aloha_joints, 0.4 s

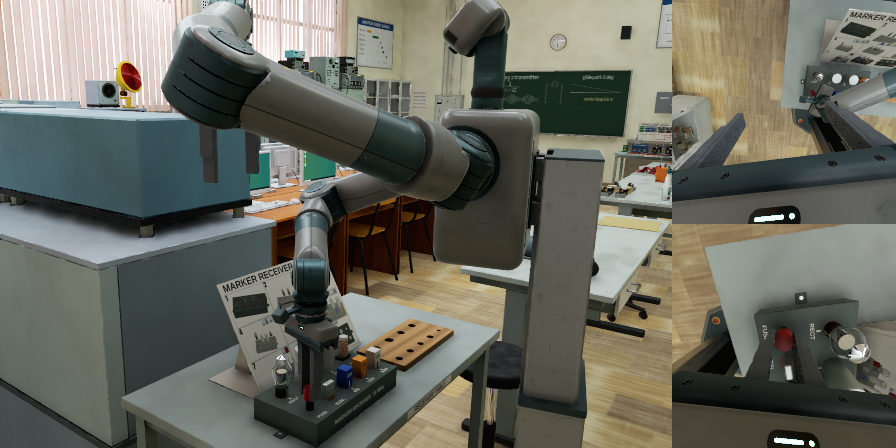R joints 71 -8 -111 100 -113 76 -126, 361 161 97, 0 0 -100, 87 -50 0, 27. L joints 120 57 -87 119 119 -106 67, 454 301 580, 0 0 -100, 0 -100 0, 128. Torso joints 865. Base. Camera -97 1180 709, 36 -91 -21, -93 -37 2
[2.103, 0.990, -1.527, 2.074, 2.074, -1.845, 1.161, 1.00, 1.234, -0.139, -1.941, 1.741, -1.967, 1.328, -2.200, 0.21, 0.865, 0.000, 0.000, 0.000]

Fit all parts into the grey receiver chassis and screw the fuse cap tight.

[2.103, 0.990, -1.527, 2.074, 2.074, -1.845, 1.161, 1.00, 1.241, -0.141, -1.934, 1.750, -1.960, 1.334, -2.194, 0.12, 0.865, 0.000, 0.000, 0.000]
